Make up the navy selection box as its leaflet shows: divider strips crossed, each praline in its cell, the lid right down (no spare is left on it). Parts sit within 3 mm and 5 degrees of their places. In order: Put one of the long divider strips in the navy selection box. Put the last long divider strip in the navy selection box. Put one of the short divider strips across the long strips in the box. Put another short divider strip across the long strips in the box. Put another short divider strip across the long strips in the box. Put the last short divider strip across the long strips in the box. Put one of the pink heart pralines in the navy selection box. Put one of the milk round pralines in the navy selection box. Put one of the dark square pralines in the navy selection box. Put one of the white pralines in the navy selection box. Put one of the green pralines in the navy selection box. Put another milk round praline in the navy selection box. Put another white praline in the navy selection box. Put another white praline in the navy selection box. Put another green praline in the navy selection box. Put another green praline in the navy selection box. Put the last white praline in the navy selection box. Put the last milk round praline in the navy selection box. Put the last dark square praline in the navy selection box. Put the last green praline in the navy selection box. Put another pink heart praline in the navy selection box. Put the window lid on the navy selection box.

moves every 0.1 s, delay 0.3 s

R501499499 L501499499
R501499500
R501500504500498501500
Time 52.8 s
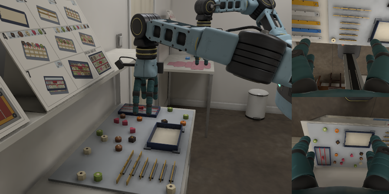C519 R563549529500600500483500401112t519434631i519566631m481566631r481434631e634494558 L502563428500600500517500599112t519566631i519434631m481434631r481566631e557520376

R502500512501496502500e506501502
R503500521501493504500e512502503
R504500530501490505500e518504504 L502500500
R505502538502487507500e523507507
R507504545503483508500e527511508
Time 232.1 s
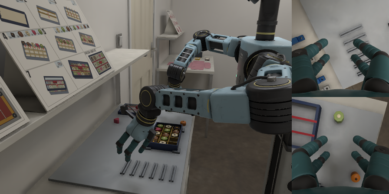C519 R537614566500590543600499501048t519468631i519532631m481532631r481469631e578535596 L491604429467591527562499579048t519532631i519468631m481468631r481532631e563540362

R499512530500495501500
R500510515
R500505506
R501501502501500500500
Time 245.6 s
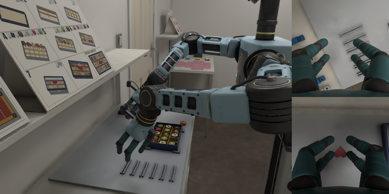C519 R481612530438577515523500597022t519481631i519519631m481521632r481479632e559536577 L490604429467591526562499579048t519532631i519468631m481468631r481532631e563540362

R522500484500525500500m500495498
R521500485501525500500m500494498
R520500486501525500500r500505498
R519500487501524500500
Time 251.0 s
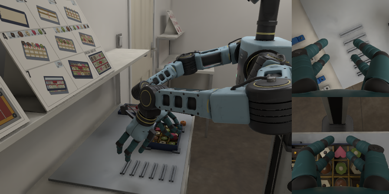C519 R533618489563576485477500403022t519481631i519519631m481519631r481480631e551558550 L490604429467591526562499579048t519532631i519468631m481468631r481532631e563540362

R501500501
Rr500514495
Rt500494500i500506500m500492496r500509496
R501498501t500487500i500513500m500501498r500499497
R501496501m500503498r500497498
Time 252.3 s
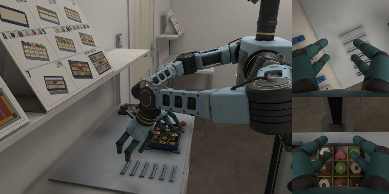C519 R533617489563576485477500403047t519468631i519532631m481530630r481470630e551557550 L491604429467591527562499579048t519532631i519468631m481468631r481532631e563540362

R501494501t500503500i500497500m500497500r500503500
R502488503t500511498i500484497m500484497r500516497
R505489514499500497500t500506500i500495500m500495500r500505500
R508493529498501493500t500505500i500496500m500496500r500504500
R511497544497501489500t500504499i500494499m500494499r500506499
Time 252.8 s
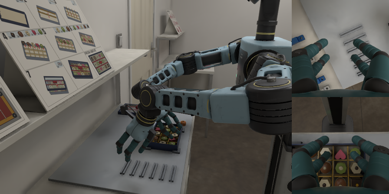C519 R533616489563576485477500403041t519472631i519529631m481528631r481471631e551557550 L490604429467591527562499579048t519532631i519468631m481468631r481532631e563540362

R513499553497500487500t500513495i500480493m500480493r500520493e509501531
R514501553497500486500t500504499i500496499m500496499r500504499e510501528
R513503548497500487500t500497502i500504502m500505502r500495502e508499522
R510506535498500490500t500493503i500510504e505499513
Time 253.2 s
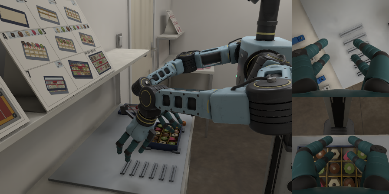C519 R535613497568572483476500403027t519478631i519522630m481521630r481479630e553557557 L491604429467591527562499579048t519532631i519468631m481468631r481532631e563540362

R507508524499500493500e502499505
R504507513
hold
R502501502500499500500
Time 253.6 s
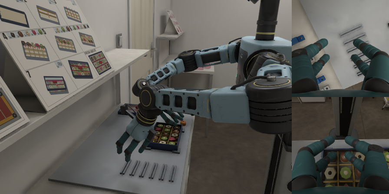C519 R539614513577560480476499403021t519480631i519518630m481518630r481482630e556557566 L491604429467591527562499579048t519532631i519468631m481468631r481532631e563540362

hold
hold
R501501500t500505500i500495500m500495500r500505500
R500502499
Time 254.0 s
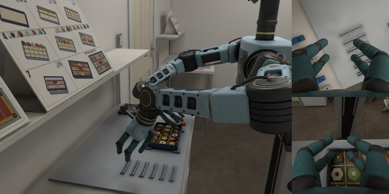C519 R540616516579558480476500403025t519479631i519521631m481521631r481479631e556557566 L490604429467591527562499579048t519532631i519468631m481468631r481532631e563540362

R500503499t500505500i500495500
R500503500t500505500i500495500m500495500r500505500
Rt500505500i500495500m500495500r500504500
R501502501t500505500i500495500m500495500r500505500
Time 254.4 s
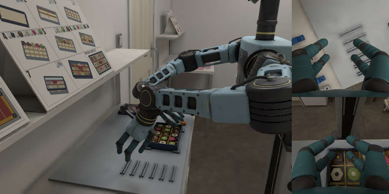C519 R540616516579558481476500403019t519482631i519518631m481518631r481482631e556557566 L491604429467591526562499579048t519532631i519468631m481468631r481532631e563540362

R502502501t500505500i500495500m500495500r500505500
R502503501t500505500i500495500m500495500r500505500
R502503501t500505500i500495500m500495500r500505500
R501503501t500505500i500495500m500495500r500505500
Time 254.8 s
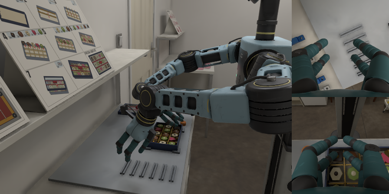C519 R539617516579558481476500403008t519488631i519512631m481513631r481487631e556557565 L490604429467591526562499579048t519532631i519468631m481468631r481532631e563540362

R501503500i500496500m500495500r500505500
R501503500t500504498i500494497m500495498r500505498
R501503500t500505498i500493497m500494498r500506498
R501503501i500493497m500494497
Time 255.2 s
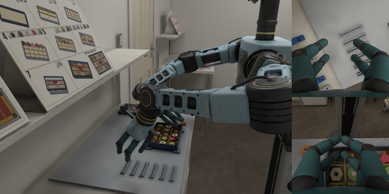C519 R539618516579558481476500403000t519494631i519508631m481507631r481492631e556558565 L491604429467591527562499579048t519532631i519468631m481468631r481532631e563540362

hold
hold
hold
R502500501t500503499m500495498
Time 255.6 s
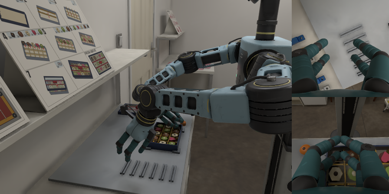C519 R539619516579558481476500403000t519495631i519507631m481506631r481494631e556559564 L490604429467591527562499579048t519532631i519468631m481468631r481532631e563540362

R502500502
R503500504t500503498i500494497r500504498
R503500504
Rm500495498
hold
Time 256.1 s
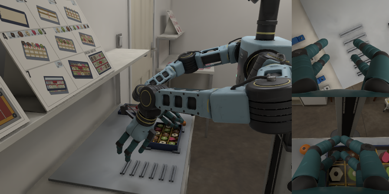C519 R539619516579558481476500403000t519495632i519507631m481506631r481494631e556559565 L490604429467591527562499579048t519532631i519468631m481468631r481532631e563540362

R501498501i500495498m500496498
R501496501t500503499
R501491501
R502489501
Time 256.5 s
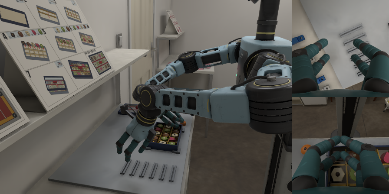C519 R540620517579558481476500403000t519494631i519507631m481506631r481494631e556559565 L491604429467591527562499579048t519532631i519468631m481468631r481532631e563540362

R502490501t500502499r500503498
Rm500496498
Ri500496498
hold
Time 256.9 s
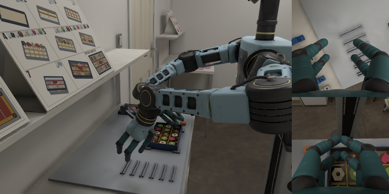C519 R540617517579558481476500403000t519494631i519507631m481506631r481494631e556557566 L490604429467591527562499579048t519532631i519468631m481468631r481532631e563540362

hold
Rt500501499i500498499m500498499r500502499
Rt500493500i500505500m500506500r500495500
Rt500485500i500514500m500514500r500487500
Rt500484500i500516500m500516500r500485500
Rt500489500i500512500
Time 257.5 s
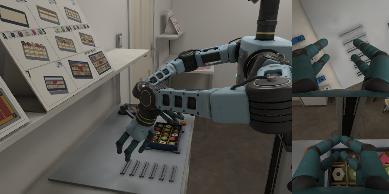C519 R540616517579558481476500403000t519494631i519507631m481506631r481493631e556557567 L490604429467591527562499579048t519532631i519468631m481468631r481532631e563540362

Rm500506500r500494500
Rt500499500i500502500
Rt500501500
Ri500499500
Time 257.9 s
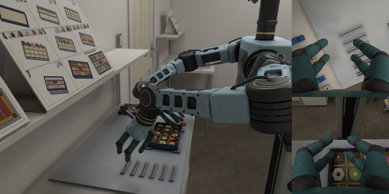C519 R540616517579558481476500403028t519478631i519522631m481521631r481479631e556557567 L490604429467591527562499579048t519532631i519468631m481468631r481532631e563540362

Rr500501500
Rm500499500
Rt500501500i500499500
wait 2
R501495499t500502499i500496499m500497499r500503499
R500490495500500502500t500506498i500490497m500491497r500509497
R496490484501499507500t500502499i500496499m500497499r500503499
R493494471503499512500t500505499i500491498m500491498r500508498
R490498458504500517500t500498502i500505502m500504502r500496502
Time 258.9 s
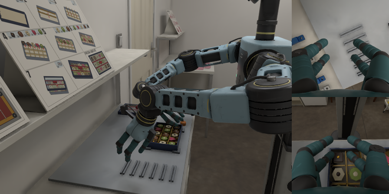C519 R540616517579558481476500403025t519479631i519521631m481521631r481479631e556557567 L490604429467591527562499579048t519532631i519468631m481468631r481532631e563540362

R488500450505500520500i500505502r500496502
R488502450504500520500
R489503454504500519500
R492507465502500515500t500499500
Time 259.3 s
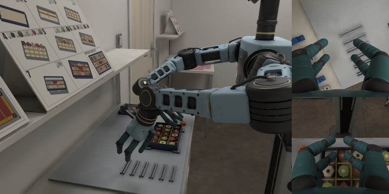C519 R537614508572567483477500403013t519484630i519513629m481514629r481485629e554554564 L491604429467591526562499579048t519532631i519468631m481468631r481532631e563540362

R495509477501501511500
R498508488
hold
R501501500500500501500
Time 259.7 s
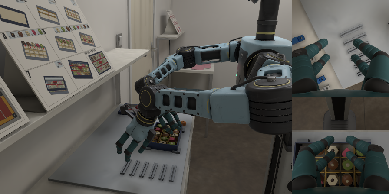C519 R533615492556582488478501402022t519481631i519519631m481519631r481481631e551550555 L490604428467591526562499579048t519532631i519468631m481468631r481532631e563540362

hold
hold
R502501501t500503499i500496499m500496499r500503499
R502502501500500501500t500506498i500491497m500491497r500508497
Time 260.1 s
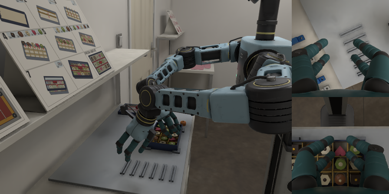C519 R532618489552584488477500403023t519480631i519519631m481520631r481481631e551551553 L490604429467591526562499579048t519532631i519468631m481468631r481532631e563540362

R502504501t500503499i500496499m500497499r500503499
R501505501t500505499i500493498m500493498r500507498
R501506501t500498501i500504502m500503502r500497502
R501506500
Rm500505502
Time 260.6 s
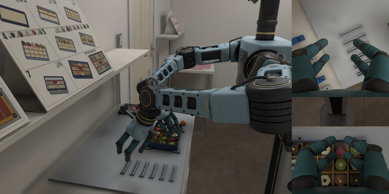C519 R532618489552585488478500403013t519484630i519514630m481514629r481485629e551551553 L490604429467591527562499579048t519532631i519468631m481468631r481532631e563540362

hold
Ri500501500
hold
hold
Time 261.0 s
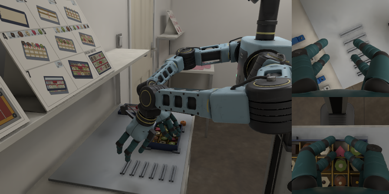C519 R532620489552585488478500403017t519483631i519517631m481516631r481483631e551552553 L490604429467591526562499579048t519532631i519468631m481468631r481532631e563540362

R501499501500501500500t500502500i500495499m500496499r500504499
Rt500509497i500484494m500484494r500515494
Rt500503499i500494498m500494498r500506498
Rt500511496i500484493m500484493r500516493
Rt500515493i500479488m500473486r500527486
hold
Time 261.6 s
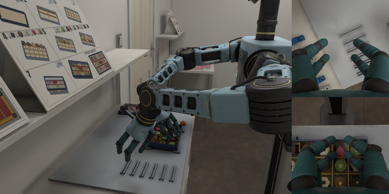C519 R532620489551585488477500403011t519485630i519513630m481514630r481486630e551552553 L490604429467591527562499579048t519532631i519468631m481468631r481532631e563540362

Rt500507496i500489494m500478489r500522489
R501499501t500500499i500499500m500487495r500513495
Rt500493502i500509503m500497499r500503499
R501498501
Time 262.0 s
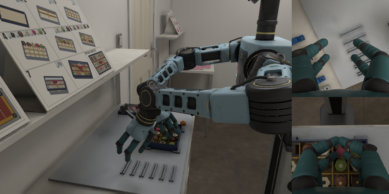C519 R532620489551585487477500403000t519492628i519503626m481513630r481487630e551552553 L490604429467591527562499579048t519532631i519468631m481468631r481532631e563540362

R503498501
R505499500t500503499i500497498m500490496r500510496
R505500500t500511496i500485493m500481491r500519491
Rt500516492i500477487m500473485r500527485
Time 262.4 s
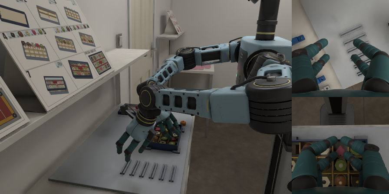C519 R532620489551585487477500403007t519486629i519510629m481514630r481487630e551552553 L490604429467591527562499579048t519532631i519468631m481468631r481532631e563540362

R502501501t500512495i500483491m500474486r500526486
Rt500504499i500494497m500481492r500518492
Rt500497502i500503502m500491497r500509497
Rt500493503i500509504m500497499r500503499
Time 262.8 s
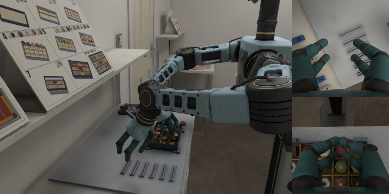C519 R533620489551585488477500403000t519492627i519503626m481514630r481487630e551552554 L491604429467591527562499579048t519532631i519468631m481468631r481532631e563540362

hold
Rt500496501
Rt500497500i500505501m500499499r500500499
R502499500t500496500i500507501m500503500r500497500
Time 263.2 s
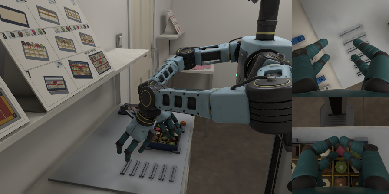C519 R533620489551585487477500403003t519488630i519508628m481514631r481487630e551552554 L491604429467591527562499579048t519532631i519468631m481468631r481532631e563540362

Rt500494501i500508502m500506501r500494501
Ri500507501m500506501r500494501
Rt500498501i500504501
hold
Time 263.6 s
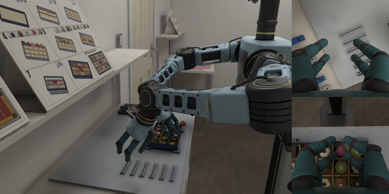C519 R533620489551585488477500403015t519483630i519515630m481515630r481486630e551552554 L490604429467591527562499579048t519532631i519468631m481468631r481532631e563540362

R501499501501500500500
R501498501
R501497500
R501495500
R501492500
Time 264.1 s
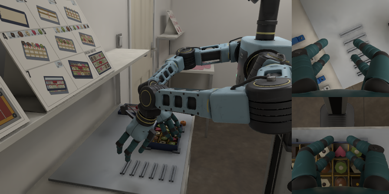C519 R533620489551585488477500403023t519480631i519520631m481519631r481481631e551552553 L491604429467591527562499579048t519532631i519468631m481468631r481532631e563540362

R501491501
R501492501
hold
hold
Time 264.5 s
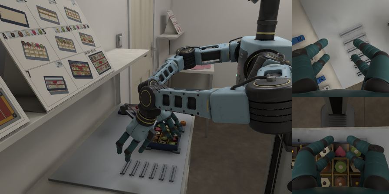C519 R533619489551585488477501403023t519480631i519520631m481520631r481480631e551551553 L490604429467591527562499579048t519532631i519468631m481468631r481532631e563540362

hold
R501493501t500495500i500505500m500506500r500494500
R501487503500498500500t500488500i500512500m500513500r500488500
R499486509500493500500
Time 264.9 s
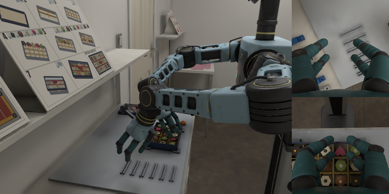C519 R533617489551585488477501403023t519480631i519520631m481520631r481480631e551550554 L491604429467591527562499579048t519532631i519468631m481468631r481532631e563540362

R497490515500487500500m500508500r500492500
R494494520500482500500
R493497524500478500500
R492499526500476499500
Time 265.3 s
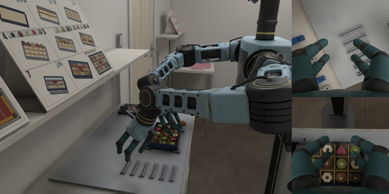C519 R533613491552585491481501402044t519470632i519530631m481530631r481470631e550548554 L491604429467591527562499579048t519532631i519468631m481468631r481532631e563540362

R491499527500476500500
R491499527500476500500
R491499527500476500500
R492500526500476500500
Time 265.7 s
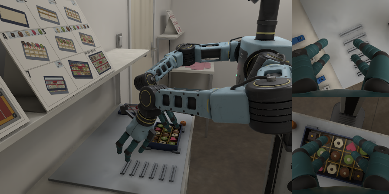C519 R530613499553585503506500400047t519468631i519532631m481532631r481468631e550547553 L490604429467591526562499579048t519532631i519468631m481468631r481532631e563540362

R492500526501476500500
R491500526501475500500
R491499526501475500500
R491499527500476500500
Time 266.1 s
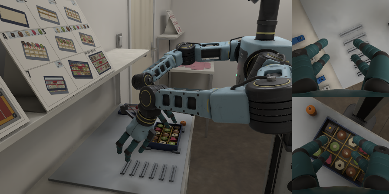C519 R526613508550585517534499406047t519468631i519532631m481532631r481468631e550546552 L491604429467591527562499579048t519532631i519468631m481468631r481532631e563540362

R491499527500476500500
R491499526500476501500
R490499526501476501500
R490499526501476501500
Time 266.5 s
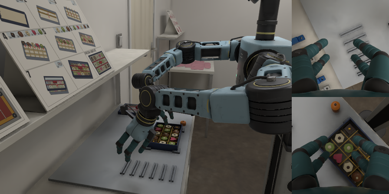C519 R523613517543585531559499420047t519468631i519532631m481532631r481468631e550544553 L490604429467591527562499579048t519532631i519468631m481468631r481532631e563540362

R490500526501476500500
R490500526501476500500
R491500525500476500500
R491500525500476500500
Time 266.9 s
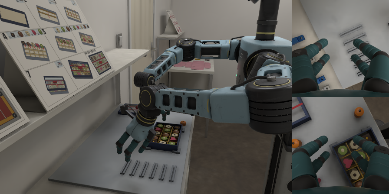C519 R518613526532585543580500440047t519468631i519532631m481532631r481468631e550541556 L491604429467591527562499579048t519532631i519468631m481468631r481532631e563540362

R490499525500476500500
R490499525500476500500
R490499525501476500500
R490499525501476501500
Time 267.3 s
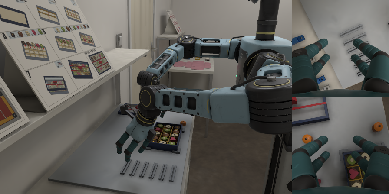C519 R514613535519585550594500465047t519468631i519532631m481532631r481468631e552539560 L490604429467591527562499579048t519532631i519468631m481468631r481532631e563540362

R490499525500476501500
R490499525500476500500
R490499525500476500500
R491500525500476500500
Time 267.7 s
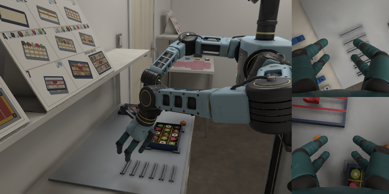C519 R510613543504584554600500493047t519468631i519532631m481532631r481468631e554536566 L490604429467591527562499579048t519532631i519468631m481468631r481532631e563540362

R490499525500476501500
R491500525500476500500
R490499524501476500500
R490499524501476500500
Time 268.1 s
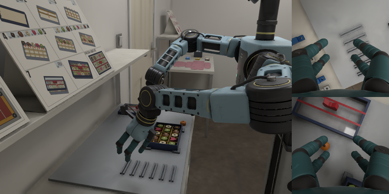C519 R506613552489584552598500522047t519468631i519532631m481532631r481468631e558533574 L490604429467591527562499579048t519532631i519468631m481468631r481532631e563540362

R490499524500476501500e517494520
R491499524500476501500e519495521
R491500524500476501500e522499523
R491499523500476500500e523507524
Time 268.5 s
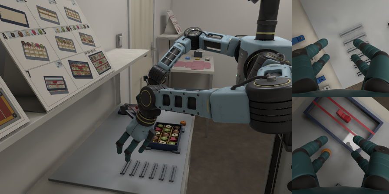C519 R502613560474584548587499549047t519468631i519532631m481532631r481468631e563531581 L491604429467591527562499579048t519532631i519468631m481468631r481532631e563540362

R491500524500476500500
R491499524500476500500
R491499524500476501500e524510520
R491499523500476501500e523511518
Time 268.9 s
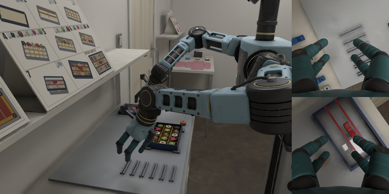C519 R498613568462584538570499571047t519468631i519532631m481532631r481468631e570530589 L491604429467591527562499579048t519532631i519468631m481468631r481532631e563540362

R491500523500477501500
R491502523500478501500
R492503520500480501500
R495507515500484501500
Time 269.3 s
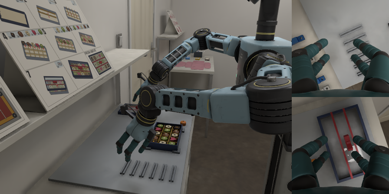C519 R494613575453584526547499588047t519468631i519532631m481532631r481468631e579533596 L491604429467591527562499579048t519532631i519468631m481468631r481532631e563540362

R497509511500489501500
R499507506500494501500
hold
R501500500500499500500
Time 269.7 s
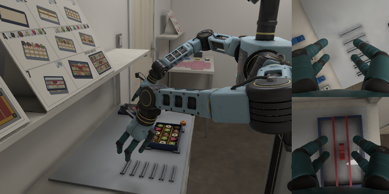C519 R491614581448584515526500597047t519468631i519532631m481532631r481468631e584535600 L491604429467591526562499579048t519532631i519468631m481468631r481532631e563540362

R501500500
hold
hold
hold
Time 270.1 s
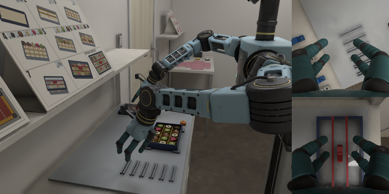C519 R491616582447584512522500598047t519468631i519532631m481532631r481468631e585536600 L491604429467591526562499579048t519532631i519468631m481468631r481532631e563540362

hold
hold
R501499499
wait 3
R501506499t500506500i500494500m500494500r500506500
R501512499499500500500t500503499i500495499m500495499r500504499
R501516499t500511497i500483496m500483496r500516496
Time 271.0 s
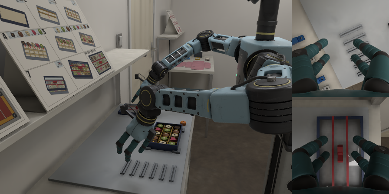C519 R491616582447584512522500598047t519468631i519532631m481532631r481468631e584536600 L491604429467591526562499579048t519532631i519468631m481468631r481532631e563540362

R500514500t500505500i500495500m500495500r500505500
R501509500i500496501m500496501r500503501
R501504500t500499501i500500501m500500501r500499501
Rt500510497i500485495m500485495r500515496
